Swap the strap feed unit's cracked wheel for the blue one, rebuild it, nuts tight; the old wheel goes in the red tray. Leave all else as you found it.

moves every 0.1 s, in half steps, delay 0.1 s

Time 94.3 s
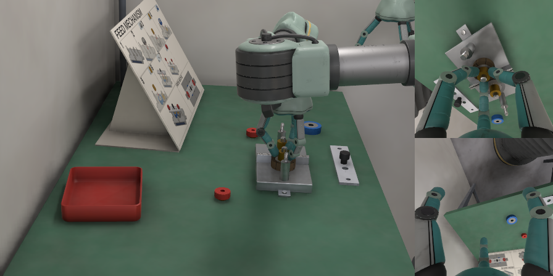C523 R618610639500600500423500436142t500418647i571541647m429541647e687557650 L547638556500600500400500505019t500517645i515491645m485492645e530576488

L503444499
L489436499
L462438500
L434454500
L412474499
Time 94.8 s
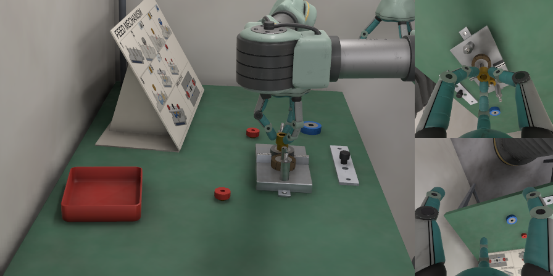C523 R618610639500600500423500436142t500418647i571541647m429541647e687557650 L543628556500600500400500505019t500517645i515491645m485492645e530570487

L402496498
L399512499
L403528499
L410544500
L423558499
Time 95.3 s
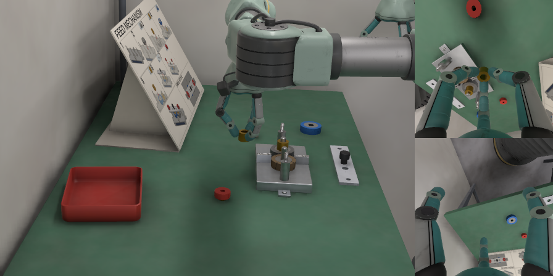C523 R618610639500600500423500436142t500418647i571541647m429541647e687557650 L523631556501600500400501505019t500517645i515491645m485492645e530570486

L438570500
L457574498
L474566499t500489495i487509493m513507493
L489552499
L498538499
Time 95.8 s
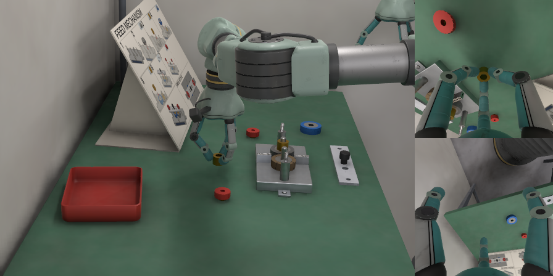C523 R618610639500600500423500436142t500418647i571541647m429541647e687557650 L513645557501600500400501505019t500517645i516491645m486492645e530576488

L503526499
L503518499
hold
L503504499
Lt500495498i492504497m506504497
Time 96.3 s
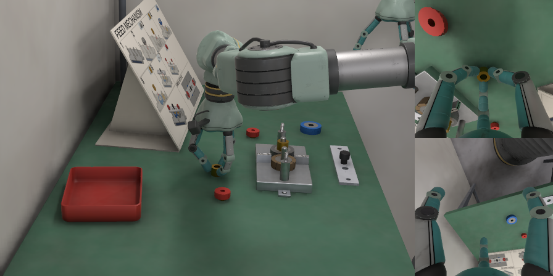C523 R618610639500600500423500436142t500418647i571541647m429541647e687557650 L513649556500600500400500505019t500517645i516492646m486491645e530579488

L503498499t500501500i499500500m500501500
L503496499t500502500i501499500m499499500
Lt500502500i502499500m498499500
Lt500503500i503498500m497498500
Lt500506500i505497500m493497500
Li504497500
Lt500504501m495498501
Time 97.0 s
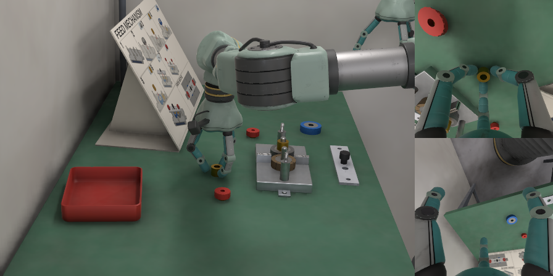C523 R618610639500600500423500436142t500418647i571541647m429541647e687557650 L513649556500600500400500505032t500524646i522489646m480488646e530579488

L503494499501504503500t500502501i502498501
L503484499505514504500
L503468499508528506500t500501500
L507446499512542508500m499500500
L512426499515552509500t500504500i503498500m496498500
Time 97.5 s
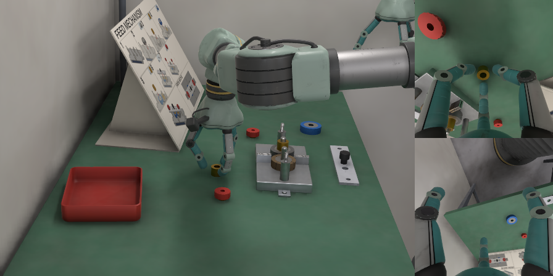C523 R618610639500600500423500436142t500418647i571541647m429541647e687557650 L513645557498600504401497516037t500527646i523487647m477487647e530577486

L527410499516558512500t500512500i510494500m489494500
L543404498517560515500t500513500i512493500m488493500e503454455
L566408500517560517500e505458456
L584418500516560518500e505466460
L600436503515560520500
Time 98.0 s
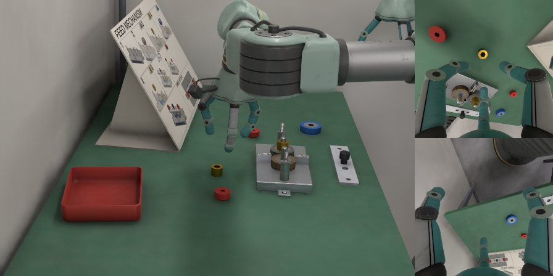C523 R618610639500600500423500436142t500418647i571541647m429541647e687557650 L522628557492598517417484553065t500540647i535480647m465480647e531569476

L611454503514560522500
L616476503513558524500
L612496502513558524500
L588514501511552523500
L562526500509544519500
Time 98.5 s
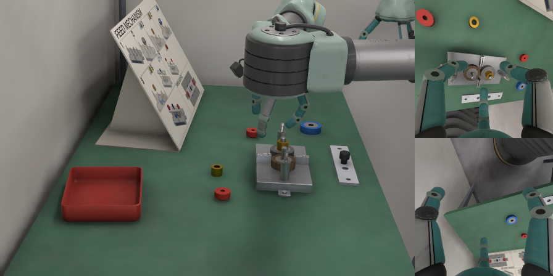C523 R618610639500600500423500436142t500418647i571541647m429541647e687557651 L542624558486594531448467578066t500541647i536480647m464479647e532568472

L533524500505530513500
hold
L507504499
hold
hold
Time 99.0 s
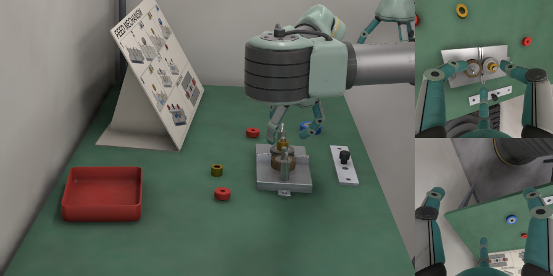C523 R618610639500600500423500436142t500418647i571541647m429541647e687557650 L546627558485593534460462584066t500541647i536480647m464479647e532570471

L504512500
L504528500
L504542500
L503546499
L503546499
L503546499
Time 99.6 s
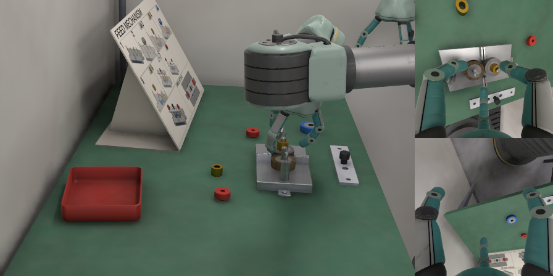C523 R618610639500600500423500436142t500418647i571541647m429541647e687557650 L546634558485593534460462584066t500541647i536480647m464479647e532573472

L504540497
L503532499
L503522499
L503514499t500496500i496502500m504502500
L504508497t500488500i489506500m511506500
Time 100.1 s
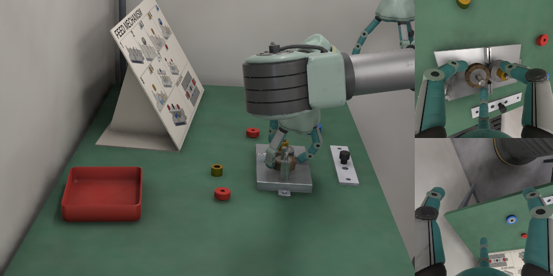C523 R618610639500600500423500436142t500418647i571541647m429541647e687557650 L546641558485593534460462584066t500541647i536480647m464479647e532576472

Lt500488500i489506500
Lt500498500i498501500m501501500
Lt500501499i495502498m504502498
Lt500498498i491504496m509504496
Lt500494497i488506495m512506495
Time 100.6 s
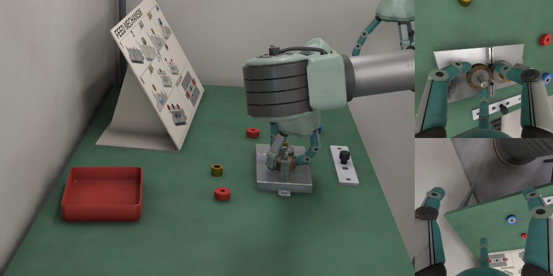C523 R618610639500600500423500436142t500418647i571541647m429541647e687557650 L547642557485593534460462584050t500531646i530484647m470484646e532577472

Li488506496
Lt500497499m511505497
Lt500499500m511504497
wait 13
L502486501
L502478501
L502466501
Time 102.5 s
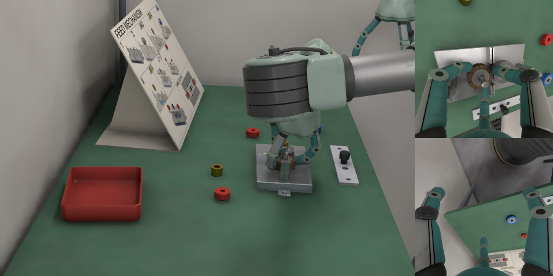C523 R618610639500600500423500436142t500418647i571541647m429541647e687557650 L547642557485593534460463584045t500526644i530485646m471486646e532576471

L504454502
L504434502
L497418501
L477416493502498501500
L449426483502496501500
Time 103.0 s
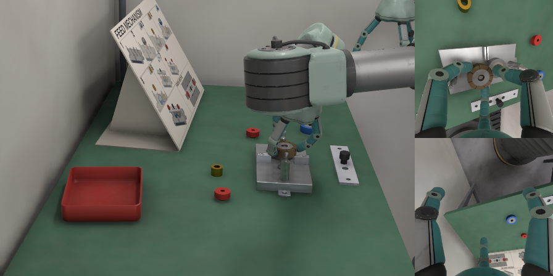C523 R618610639500600500423500436142t500418647i571541647m429541647e687557650 L546632557485593535460462584045t500526644i529486646m471486646e532572470

Re498502499 L417446470500492500500e513472453
L395460460500492500500
L380472455500490500500
L374480454500490500500
L372486453500490500500
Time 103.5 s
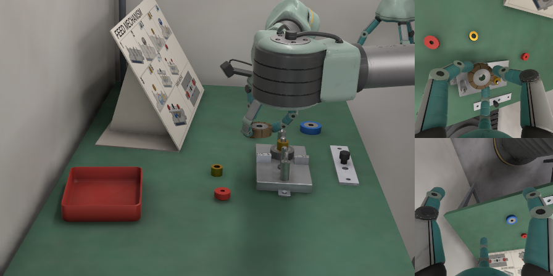C523 R618610639500600500423500436142t500418647i571541647m429541647e687557650 L528623551483593534456462581044t500526644i529487646m471487646e535568460

L371490455499490502500
L372494453499488502500
L374498454499488502500
L374500454499488502500
L374504454499490502500
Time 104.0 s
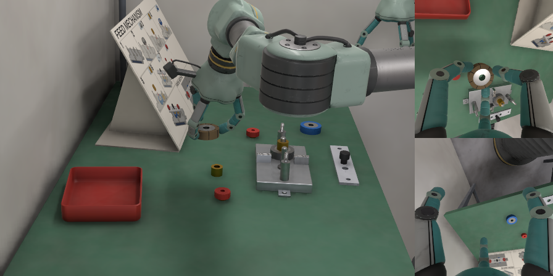C523 R618610639500600500423500436142t500418647i571541647m429541647e687557650 L501622543481593532450463578044t500526644i529487646m471487646e537568457

L374508454500490500500e487500527
L374512454500490500500e486498535
L374516454501488503500
L375522455501488503500
L387532458501488503500
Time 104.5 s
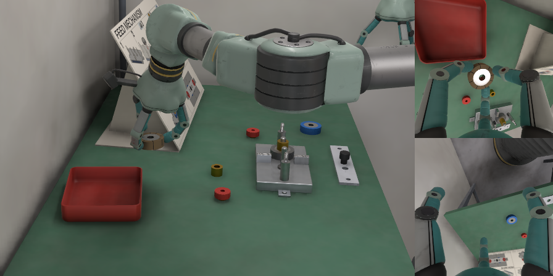C523 R618610639500600500423500436142t500418647i571541647m429541647e687557651 L475625534479593531445463574044t500526644i529487646m471487646e534569463

L402540463499488502500
L429544473499490502500
L455542483499492502500
L480530491501494503500
hold
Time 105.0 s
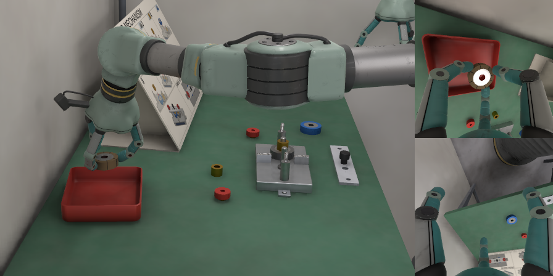C523 R617611639500600500423500436142t500418647i571541647m429541647e687557651 L458634528477593530440463571044t500526644i529487646m471487646e532573473

hold
hold
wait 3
L504494502
L504492502
hold
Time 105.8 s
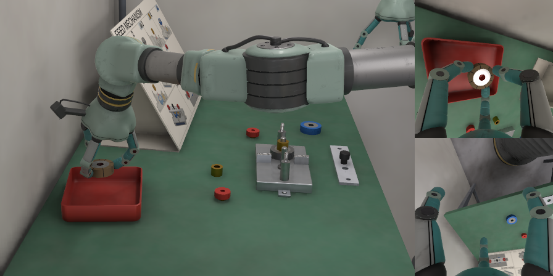C523 R618610639500600500423500436142t500418647i571541647m429541647e687557651 L458635528476592530439462570044t500526644i529487646m471487646e532573473

hold
hold
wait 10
L504508500
L505520498
L505530498
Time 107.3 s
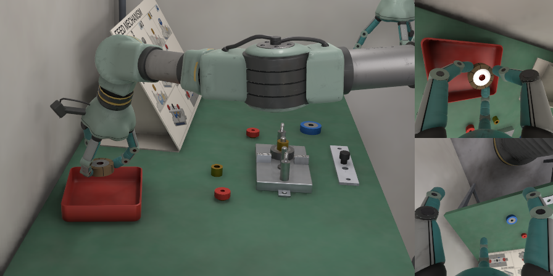C523 R618610639500600500423500436142t500418647i571541647m429541647e687557651 L458636528476592530439462570044t500526644i529487646m471487646e532574473

L503532499
L504534500
L504532500
L504530500
L504524500
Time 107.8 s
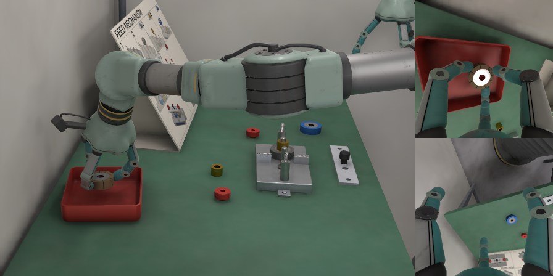C523 R618610639500600500423500436142t500418647i571541647m429541647e687557651 L458643528476592530439462570044t500526644i529487646m471487646e532577474

L504520500
L504512500
L503506499
hold
L504496500t500505501i494500498m506500498
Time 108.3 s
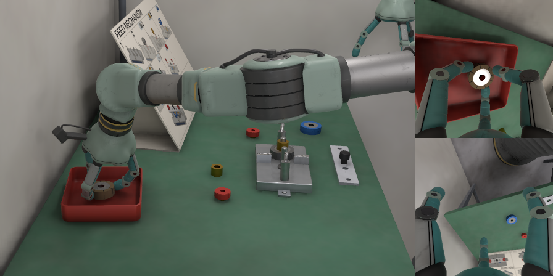C523 R618610639500600500423500436142t500418647i571541647m429541647e687557651 L458647528476592530439462570044t500526644i529487646m471487646e532578475

L504492500t500513502i503494500m497494500
Lt500518503i509491501m491491501
L505490498t500514502i510491501m490491501
hold
L504492500i503498500m497498500
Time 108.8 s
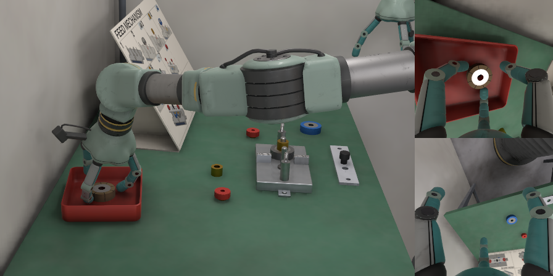C523 R618610639500600500423500436142t500418647i571541647m429541647e687557651 L458646528476592530439462570071t500544647i538478647m462478647e532578474

L503494499
hold
hold
hold
L504484500
L504468500
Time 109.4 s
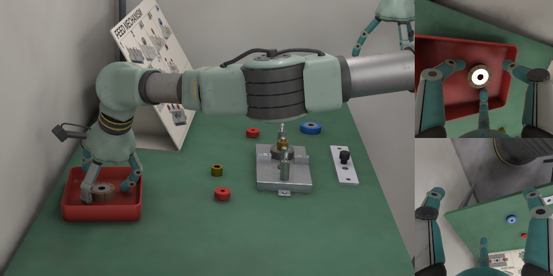C523 R618610639500600500423500436142t500418647i571541647m429541647e687557651 L458646528476592530439462570075t500545647i539477647m461477646e532578474

L504448500
L506432501t500496500i496502500m504502500
L518422513498504499500t500497499i496502499
L536416528498508499500t500493499i491505498m508505499
L561422549498514499500t500498500i498501500m502501500
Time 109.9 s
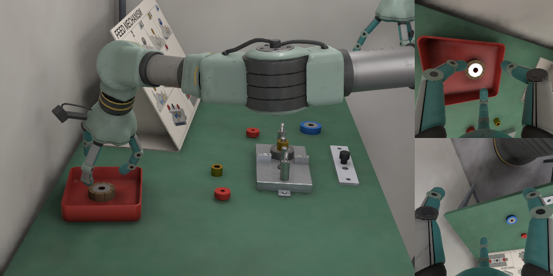C523 R618610639500600500423500436142t500418647i571541647m429541647e687557651 L459634530476593530440462571065t500541646i535480646m465480646e532573472

L581432567498516499500t500495499i494504499m506503499
L599446582498520499500t500502501i503499501m498499501
L605456587498520499500
L609464589498520499500
L611470589498520499500t500501500
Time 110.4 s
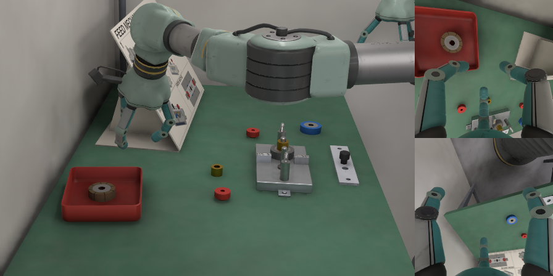C523 R618610639500600500423500436142t500418647i571541647m429541647e687557651 L477624545480593531449463578065t500541647i535480647m465480647e532568470

Re494502499 L612476590498520499500e492486532
L611480592498520499500
L611484592499520497500
L611488592499520497500
L611490592501520498500
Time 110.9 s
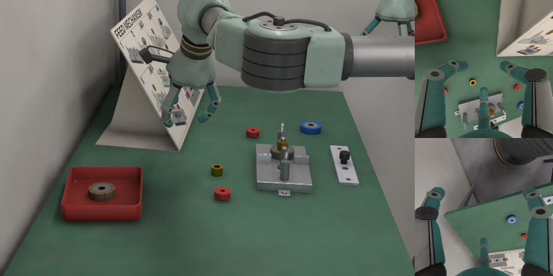C523 R618610639500600500423500436142t500418647i571541647m429541647e687557651 L499620563485594532460465585066t500541647i536480647m465480647e531566477

L611492592501520498500
L611494592500520500500
L611498592500520500500
L613500593500520500500
L611502592501520498500e500500590
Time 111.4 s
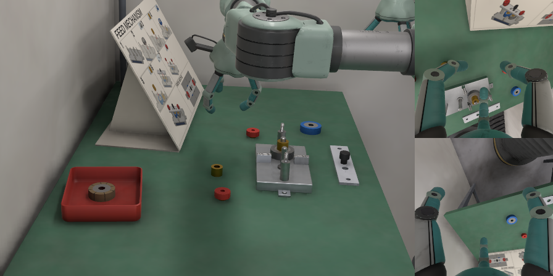C523 R618610639500600500423500436142t500418647i571541647m429541647e687557651 L521620581490594534472465589066t500541647i536480647m465480647e530566490

L612504590501520498500e503500597
L612508590501520498500e507502598
L612510590502520501500
L610514591502520501500
L610518591502520501500
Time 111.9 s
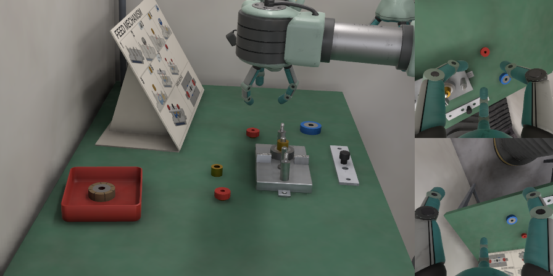C523 R618610639500600500423500436142t500418647i571541647m429541647e687557650 L543622599495593535484464592066t500541647i536480647m465480647e531566509

L608524590503520499500
L607530588503520499500
L604538584503520499500
L595548575504520502500
L580556564504520502500
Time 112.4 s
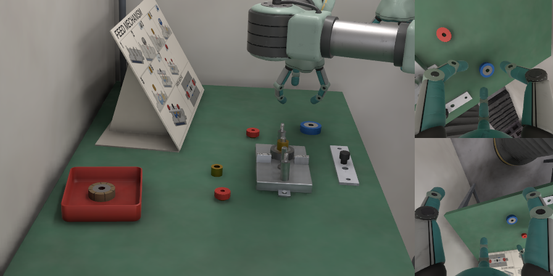C523 R618610639500600500423500436142t500418647i571541647m429541647e687557650 L564629617500593536497464593066t500541647i536480647m465480647e537571530

L557558544504518502500
L535552525503514499500
L515536509503510499500
hold
hold
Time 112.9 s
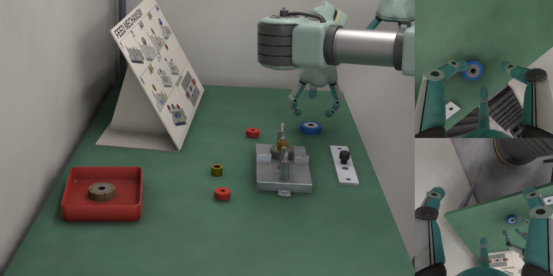C523 R618610639500600500423500436142t500418647i571541647m429541647e687557651 L571638623504593538506462592066t500541647i536480647m465480647e541578536

hold
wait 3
L500500496
hold
L500500496
hold
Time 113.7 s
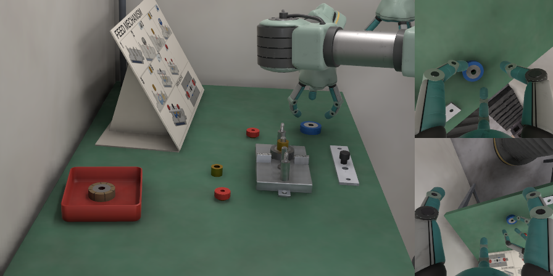C523 R618610639500600500423500436142t500418647i571541647m429541647e687557651 L571639623504592538506462592066t500541647i536480647m465480647e541578536

hold
L499508497
L499520497
L499530497
L500532496
L502530496
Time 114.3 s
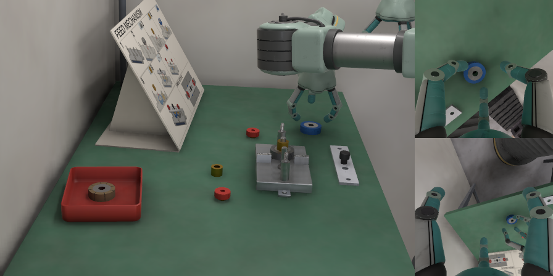C523 R618610639500600500423500436142t500418647i571541647m429541647e687557651 L571642622504592538506462592066t500541647i536480647m465480647e541581535

L501526498
L501520498
L501514498t500495500i496502500m504502500
Lt500488500i489506500m511506500
L502502496t500488500m511506500
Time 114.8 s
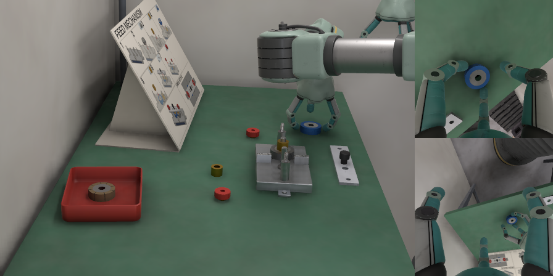C523 R618610639500600500423500436142t500418647i571541647m429541647e687557651 L571647622504592538506462592061t500539647i534481647m467481647e542583535

Lt500499499i499501499m502501499
Lt500500499i495501498m505502498
Lt500497498i490504496m510504496
Lt500493498i487506496m513506495
hold
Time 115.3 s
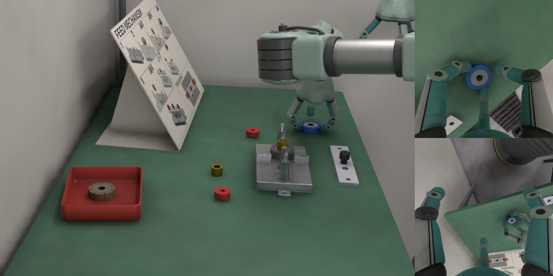C523 R618610639500600500423500436142t500418647i571541647m429541647e687557651 L571648622504592538506462592049t500530645i530485646m470485646e542584535

hold
hold
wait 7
L502488496
L502476496
L499460493500504500500
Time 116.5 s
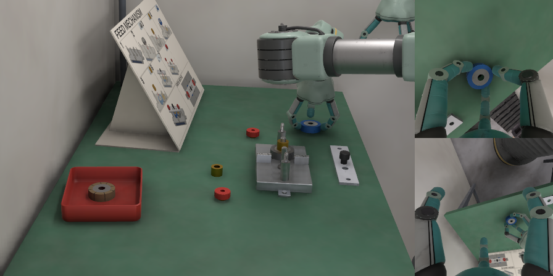C523 R618610639500600500423500436142t500418647i571541647m429541647e687557651 L571647622504592538506462592045t500526644i530487646m471487646e541583535

L497446488499508502500
L489428471499514502500
L484414450499518502500
L474412424499520502500
L469420401500520500500
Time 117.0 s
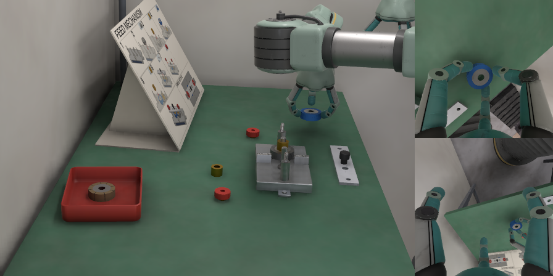C523 R618611639500600500423500436142t500418647i571541647m429541647e687557651 L569635617506593537513462592045t500526644i530487646m471487646e537574529

L465436386500520500500
L462448378498520499500
L459460375498520499500
L457468374498520499500
L458478372500520500500
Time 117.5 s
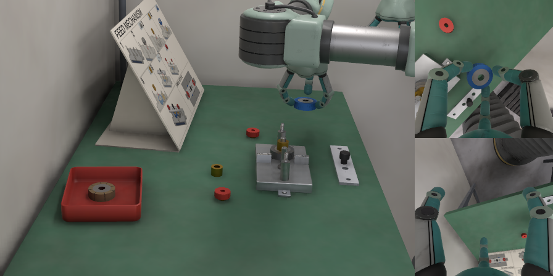C523 R618610639500600500423500436142t500418647i571541647m429541647e687557651 L561624595511593536526462589045t500526644i530487646m471487645e530568505

L459486370499520502500
L459496370499520502500
L458502372500520500500
L463512381500520500500
L467518396500520500500
